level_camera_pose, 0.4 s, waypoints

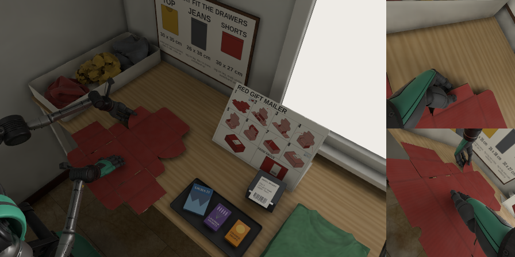R -369 1084 657, 0 100 1, 35 -1 94, 30, tips 55 104 74, 27 144 96, 4 153 102, -17 145 97, -40 123 85. L -283 1029 986, 84 55 -3, 40 -64 -66, 0, tips 15 -38 125, 21 -55 126, 4 -52 126, -12 -53 122, -28 -54 109. Base. Camera 1854, 1 76 65, 100 -1 0
R408771414500600501535499594030t500500500i500500500m500500500r500500500l500500500 L429757496584555497540436434000t500500500i500500500m500500500r500500500l500500500 B500500500

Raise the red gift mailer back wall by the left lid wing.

R408773413498600496535504594015i500501499m501487513 L429757497584554497539435434000t503469484i499516492m501506496r500503500l500502500
